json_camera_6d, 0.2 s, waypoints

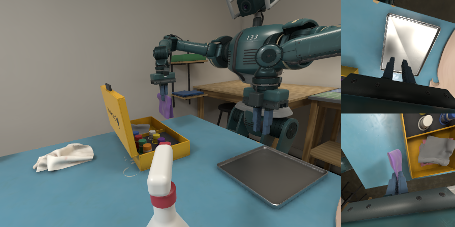R -31 -76 870, 6 96 29, -88 18 -43, 4. L 272 45 531, 6 96 27, 46 22 -86, 20. Base. Camera 338, -6 -96 -29
{"right": {"position": [-0.031, -0.076, 0.870], "rotation": [0.464, 0.231, -0.855, -0.884, 0.185, -0.430], "gripper": 0.004}, "left": {"position": [0.272, 0.045, 0.531], "rotation": [0.886, -0.178, 0.427, 0.459, 0.216, -0.862], "gripper": 0.020}, "base": [0.000, 0.000, 0.000]}

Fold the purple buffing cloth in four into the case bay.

{"right": {"position": [-0.081, -0.075, 0.842], "rotation": [0.473, 0.225, -0.852, -0.879, 0.184, -0.440], "gripper": 0.000}, "left": {"position": [0.272, 0.046, 0.531], "rotation": [0.886, -0.178, 0.427, 0.459, 0.216, -0.862], "gripper": 0.020}, "base": [-0.001, 0.000, 0.000]}
